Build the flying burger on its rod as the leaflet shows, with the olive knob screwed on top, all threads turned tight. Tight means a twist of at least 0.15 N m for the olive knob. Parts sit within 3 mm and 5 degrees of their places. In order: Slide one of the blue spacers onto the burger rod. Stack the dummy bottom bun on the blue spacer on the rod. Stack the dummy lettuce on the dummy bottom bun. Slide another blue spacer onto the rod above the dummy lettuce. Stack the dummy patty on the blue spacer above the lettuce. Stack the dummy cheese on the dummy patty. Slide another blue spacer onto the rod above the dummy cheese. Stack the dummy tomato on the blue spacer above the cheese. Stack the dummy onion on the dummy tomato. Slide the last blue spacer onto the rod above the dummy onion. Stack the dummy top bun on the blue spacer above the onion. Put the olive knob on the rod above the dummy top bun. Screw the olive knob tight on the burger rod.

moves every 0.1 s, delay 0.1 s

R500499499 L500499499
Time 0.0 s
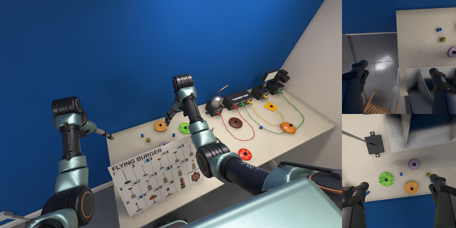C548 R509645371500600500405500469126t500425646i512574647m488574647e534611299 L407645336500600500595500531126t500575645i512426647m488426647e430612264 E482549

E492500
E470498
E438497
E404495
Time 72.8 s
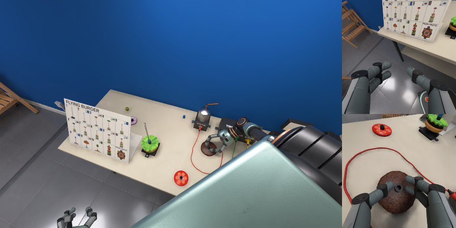C552 R556697344432571481450475583024t500480645i512521646m488520646e593608291 L412660259464569563593527524032t500525646i512476647m488476647e471604154 E470552

Rt500503500i500497500m500497500
R500501499t500503501i500496501m500496501
R501502499t500503501i500495501
R500502499t500504500i500495500m500495500
R500503499t500505500i500494500m500495500
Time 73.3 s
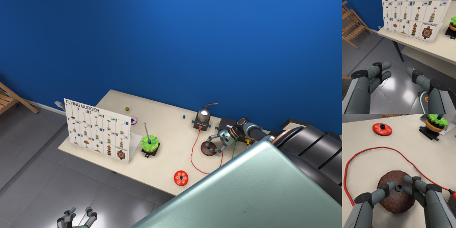C552 R556698344432571481450475583016t500483645i512516647m488516647e592608291 L412660259464569563593527524032t500525646i512476647m488476647e471604154 E470552

Rt500503499i500498499m500497499
Rt500503498i500497498m500495498
hold
Rt500504499i500497499m500494498
hold
R500501499500500499500
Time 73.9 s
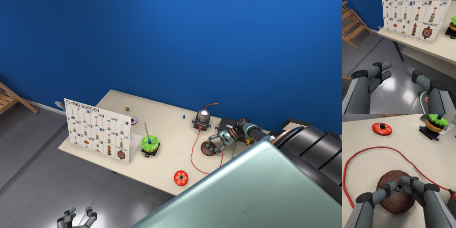C552 R556698344432571481450474583009t500487644i512511645m488515646e592609292 L412660259464568563593527524032t500525646i512476647m488476647e471604154 E470552

hold
R500500500
R500495500
R499489500
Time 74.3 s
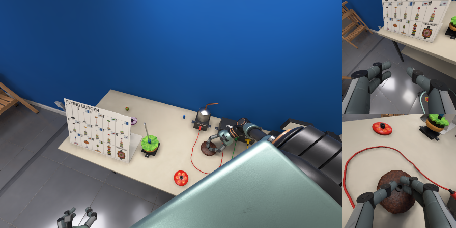C552 R556698344432571482450474583008t500487645i512510645m488515647e592609291 L412660259464568563593527524032t500525646i512476647m488476647e471604154 E470552

R496484499500501500500t500502499i500501501m500496499
R491480499500502500500i500502501
R480475500500503500500
R470472500500503500500
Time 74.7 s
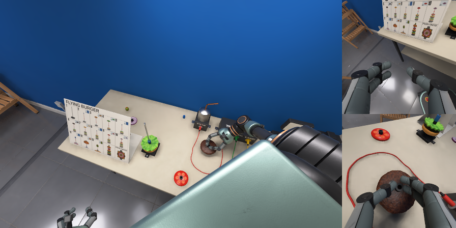C552 R553691344432572483452475584009t500487645i512511646m488515647e597605288 L412660259464569563593527524032t500525646i512476647m488476647e471604154 E470552

R464469500500503500500
R461466500500503500500t500503499i500499500m500495499
R461464500500503501500t500504499
R461463500500503501500
